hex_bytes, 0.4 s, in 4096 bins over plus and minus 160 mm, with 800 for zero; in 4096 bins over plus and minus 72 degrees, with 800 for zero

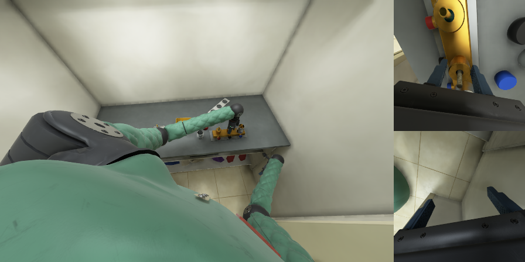R 567 1100 352, 0 100 0, 78 0 62, 110. L 244 811 563, 0 100 0, 27 0 96, 49. Base. Head 34 55. Camera 1677, 0 83 56, 100 0 0

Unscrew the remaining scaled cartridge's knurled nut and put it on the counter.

7FE7FD7FC8008008000007FF8097FF8027FF93582E800800800800800
